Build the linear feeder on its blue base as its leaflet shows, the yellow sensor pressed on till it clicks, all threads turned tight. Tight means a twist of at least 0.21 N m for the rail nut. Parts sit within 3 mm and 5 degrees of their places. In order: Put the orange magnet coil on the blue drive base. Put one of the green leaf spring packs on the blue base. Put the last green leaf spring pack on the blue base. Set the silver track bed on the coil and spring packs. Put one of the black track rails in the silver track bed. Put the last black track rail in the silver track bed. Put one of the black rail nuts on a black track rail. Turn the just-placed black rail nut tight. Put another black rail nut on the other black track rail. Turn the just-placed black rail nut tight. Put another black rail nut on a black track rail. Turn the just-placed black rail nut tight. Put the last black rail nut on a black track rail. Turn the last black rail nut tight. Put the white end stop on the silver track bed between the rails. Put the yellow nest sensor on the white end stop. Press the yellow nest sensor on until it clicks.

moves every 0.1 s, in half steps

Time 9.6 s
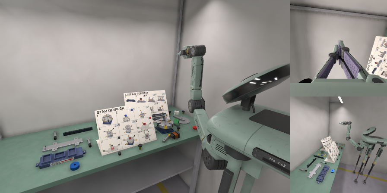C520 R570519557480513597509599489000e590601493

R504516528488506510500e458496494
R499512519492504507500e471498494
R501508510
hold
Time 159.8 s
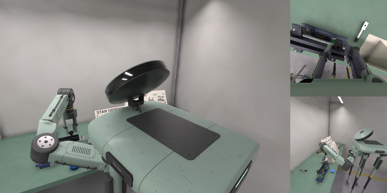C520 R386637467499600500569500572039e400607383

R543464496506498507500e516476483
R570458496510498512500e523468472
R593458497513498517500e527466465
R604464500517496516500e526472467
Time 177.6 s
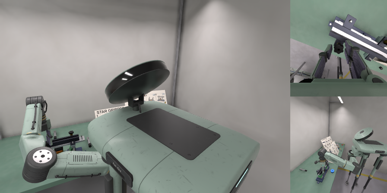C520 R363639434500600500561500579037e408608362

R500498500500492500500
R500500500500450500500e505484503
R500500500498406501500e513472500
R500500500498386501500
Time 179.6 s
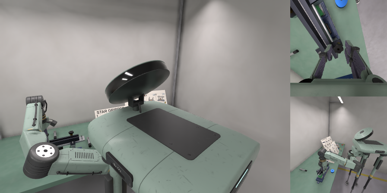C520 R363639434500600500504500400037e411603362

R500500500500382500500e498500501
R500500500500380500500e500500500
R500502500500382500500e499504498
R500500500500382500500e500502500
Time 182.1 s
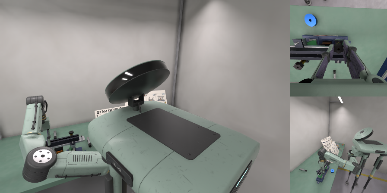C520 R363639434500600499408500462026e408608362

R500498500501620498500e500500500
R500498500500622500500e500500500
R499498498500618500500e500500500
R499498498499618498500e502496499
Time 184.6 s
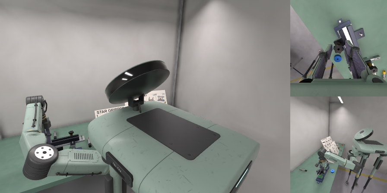C520 R363639434500600500488501599037e410604362

R500500500500380500500
R500500500500380500500e502498499
R500500500500382500500
R500500500500380500500e500500500
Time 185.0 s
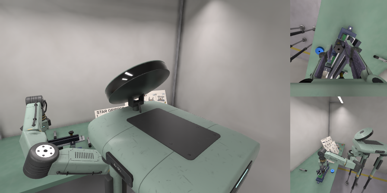C520 R363639434501600500416501554037e411603362

R500500500498382501500e498502501
R500502500498382501500e496506501
R500500500500380500500e500500500
R500498500500382500500e499502498
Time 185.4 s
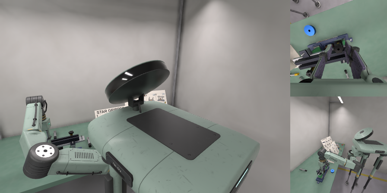C520 R363639434501600500404500472037e411603362

R500498500500378500500e500500500
R501500502500380500500e500500500
R500502500498382501500e500500500
R500500500498384501500e500500500
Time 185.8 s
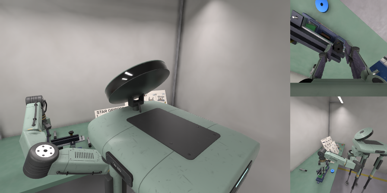C520 R363639434501600500461500408037e411603362

R500500500500380500500e500502500
R500500500501380502500e502498499
R500500500500382500500e499502498
R500500500500382500500e500500500
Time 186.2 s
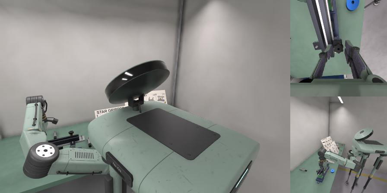C520 R363639434500600500545500411037e411603362

R500500500500380500500e498504501
R500500500498380501500e500500500
R500500500500386500463
R500500500500432500500
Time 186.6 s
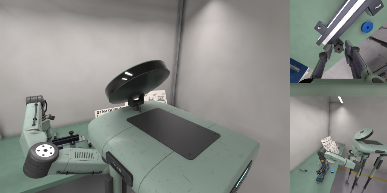C520 R363639434501600500597499475036e411602362

R499500498500472500500
R500500500
hold
hold
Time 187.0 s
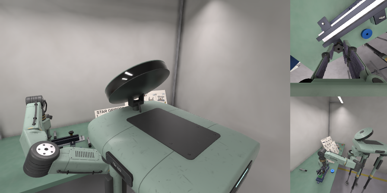C520 R363639434501600500599499488026e411601362

hold
hold
R500500500500548500500
R500500500500598500500
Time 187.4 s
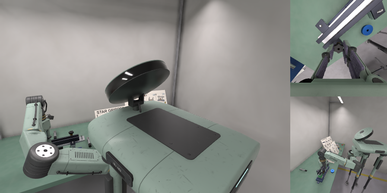C520 R363639434501600500597499475026e411603362

R500500500500620500500e484536501
R500500500502618499500e490522501
R500500500500620500500e498504501
R500500500500618500500e498504501
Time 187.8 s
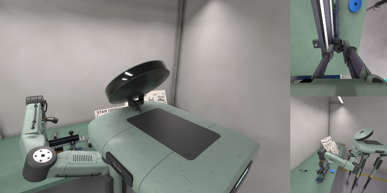C520 R363639434500600499543499410026e408608362

R500500500500618500500e502496499
R500500500500620500500e498502501
R500500500501618498500e502496499
R500500500499618498500e500500500
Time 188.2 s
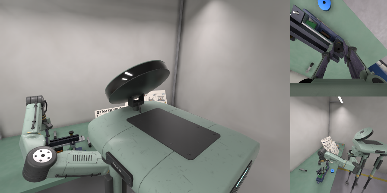C520 R363639434500600499450500414026e408608362

R500500500500618500500e500502500
R499500498502620499500e501500498
R499500498502620499500e498502501
R499500498500620500500e500498500
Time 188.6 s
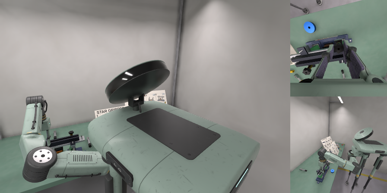C520 R363639434500600500404500473026e408608362

R500500500499618498500e497504503
R499500498499620498500e502496499
R499500498499618498500e500500500
R499500498499618498500e502498499
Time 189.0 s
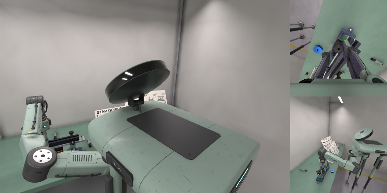C520 R363639434500600500424500565026e408608362

R499500498499620498500e499500502
R499500498499618498500e497504503
R499500498499618498500e501496502
R499498498499618498500e497504503
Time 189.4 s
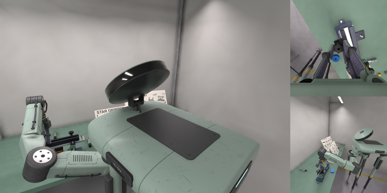C520 R363639434500600500501500600026e408608362

R500498500500618500500e501496502
R500498500500610500500e499500502
R500498500500572500500
R500498500500528500500
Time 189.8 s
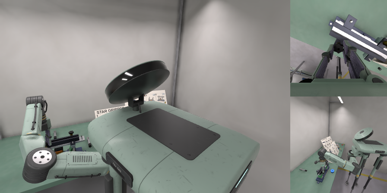C520 R363639434500600500559500581026e408609362

hold
hold
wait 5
R500496500500500500511
hold
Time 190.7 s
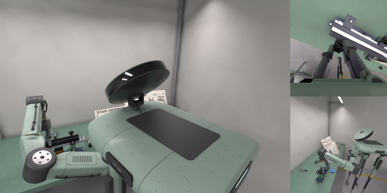C520 R363639434500600500561500579026e408609362

R500498500
hold
R500502500500474500500e506488498
R500500500500426500500
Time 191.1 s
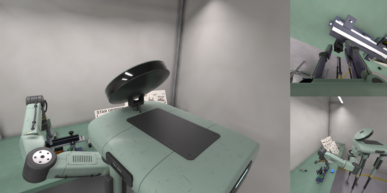C520 R363639434500600500555500583037e408608362

R500500500500394500500e516468497
R500500500500382500500
R500500500500380500500e508486500
R500500500500382500500
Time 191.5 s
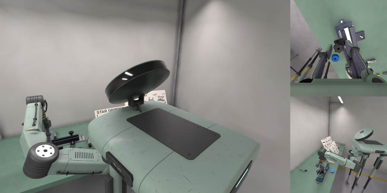C520 R363639434500600500477501597037e411603362

R500500500500380500500e498502501
R502498499500382500500
R500500500500382500500e498504499
R500500500498380501500
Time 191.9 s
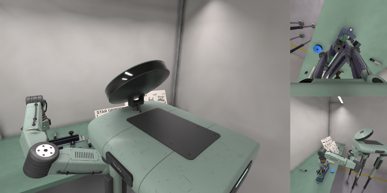C520 R363639434500600500410500544037e411603362

R500500500500382500500e496506501
R500500500500382500500
R500500500500382500500e500502500
R500500500498382501500e500500500
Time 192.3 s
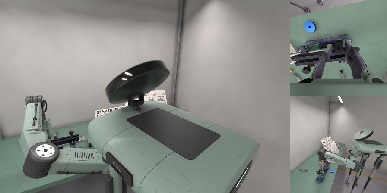C520 R363639434500600500408500460037e411603362

R500500500500380500500e498504501
R500500500500382500500
R500500500500380500500e500500500
R500498500498384501500e498502501
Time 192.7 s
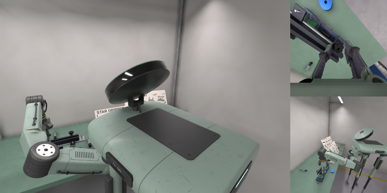C520 R363639434500600500472500404037e411602362

R500502500500384500500e496506501
R500500500500382500500e500500500
R500500500500382500500e498502501
R500500500498380501500e500498500
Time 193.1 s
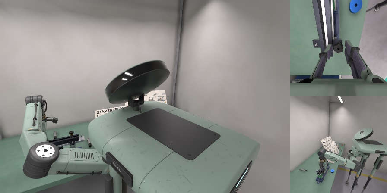C520 R363639434501600500555499416037e411603362

R500500500498380501500e502498499
R500500500501382502500e502498499
R500500500501410502463
R500500500500454500500
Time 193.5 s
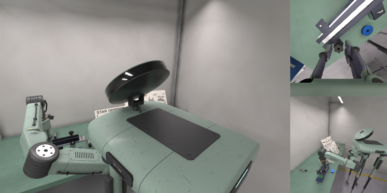C520 R363639434500600500598500482037e411602362

hold
hold
hold
hold
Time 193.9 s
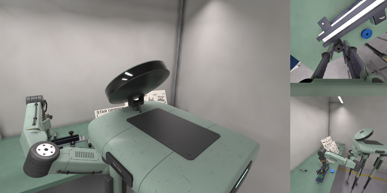C520 R363639434500600500599500488026e411602362

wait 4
R500502500
hold
hold
R502502499500548500500
R502502499500598500500
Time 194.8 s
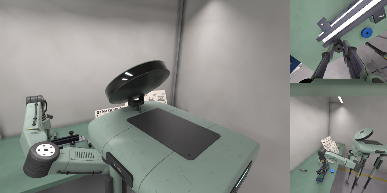C520 R363639434500600500597500475026e411603362

R500502500500620500500e482536501
R500502500499618498500e494514500
R500502500499616498500e500500500
R500502500499620498500e499504498
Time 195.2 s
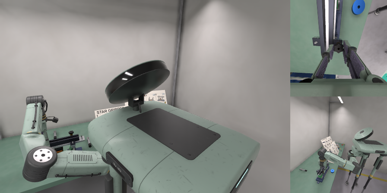C520 R363639434500600499553500415026e408607362

R500502500499620498500e501502498
R500502500499620498500e496508501
R500502500499618498500e502498499
R500502500499618498500e498502501
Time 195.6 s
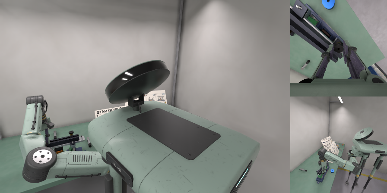C520 R363639434500600500459500409026e408608362

R500502500499620498500e502498499
R500502500499620498500e500502500
R500502500499620498500e500502500
R500502500499620498500e500500500
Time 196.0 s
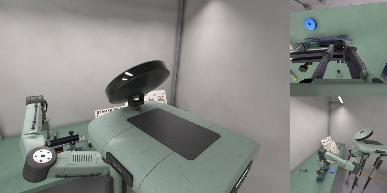C520 R363639434500600500404500473026e408608362

R500502500499620498500e498504501
R500502500499618498500e502498499
R500502500499618498500e498504501
R500502500499618498500e500498500
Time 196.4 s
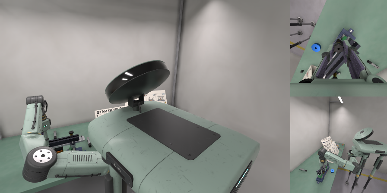C520 R363639434500600500417500556026e408608362

R500502500499618498500e498502501
R500502500499620498500e502498499
R500502500499618498500e501500502
R500502500499618498500e497504503
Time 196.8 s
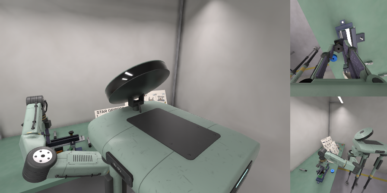C520 R363639434500600500480500598026e408608362

R500502500499618498500e499500502
R500502500499610498500e497502503
R500502500499570498500
hold
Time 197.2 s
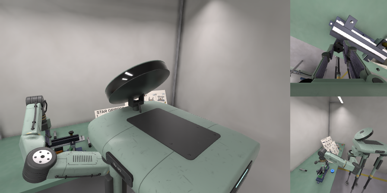C520 R363639434500600500559500581026e408609362

hold
hold
R500500500500500500511
hold
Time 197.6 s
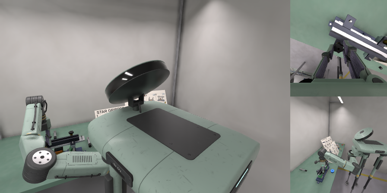C520 R363639434500600500561500579028e408609362

hold
R500500500
hold
hold
R500500500500474500500
